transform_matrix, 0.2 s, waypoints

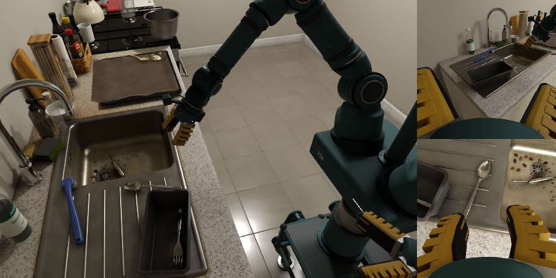R 669 -207 180, 59 9 -80, 29 -95 11, 47. L 434 298 317, 77 -64 -7, -64 -74 -21, 87. Camera 720 466 772, -17 -71 -68, -97 25 -2
right matrix: 0.751 0.288 0.594 0.669 0.294 -0.952 0.089 -0.207 0.591 0.108 -0.799 0.180; gripper: 0.047
left matrix: -0.083 -0.635 0.768 0.434 -0.206 -0.743 -0.637 0.298 0.975 -0.211 -0.069 0.317; gripper: 0.087

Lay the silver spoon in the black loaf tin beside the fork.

right matrix: 0.890 -0.078 0.449 0.737 -0.055 -0.996 -0.064 -0.183 0.452 0.033 -0.891 0.140; gripper: 0.045
left matrix: -0.083 -0.636 0.767 0.434 -0.206 -0.742 -0.638 0.298 0.975 -0.211 -0.070 0.317
